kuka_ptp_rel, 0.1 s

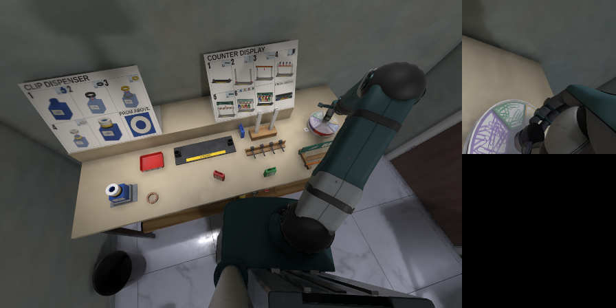R joints 29 49 93 0 0, 627 -301 83, 0 0 -100, 87 -49 0, 24, tips 15 26 124, 23 65 126, 6 66 125. Torso joints 672. Base. Head 2 62. Camera 4 175 804, 47 2 -88, 4 -100 0

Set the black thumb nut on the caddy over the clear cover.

PTP_REL {A1 -0.01, A2 0.16, A3 -0.11, A4 -0.03, A5 0.01}
GRIP(9.3)
